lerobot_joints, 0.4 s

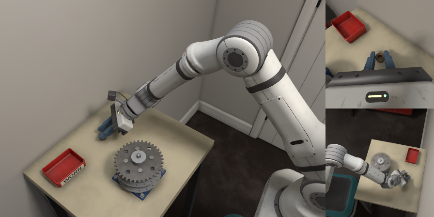R joints 4 42 101 -89 -33 -126, 727 78 32, 54 50 -67, 68 -73 0, 24. Torso joints 415. Camera 265 510 792, 32 -61 -72, -86 -50 4
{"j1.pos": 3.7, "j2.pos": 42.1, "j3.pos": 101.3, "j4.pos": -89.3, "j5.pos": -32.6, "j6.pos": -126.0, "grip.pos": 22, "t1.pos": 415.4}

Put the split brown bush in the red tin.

{"j1.pos": 3.6, "j2.pos": 41.7, "j3.pos": 101.4, "j4.pos": -89.6, "j5.pos": -32.5, "j6.pos": -125.5, "grip.pos": 1, "t1.pos": 415.4}
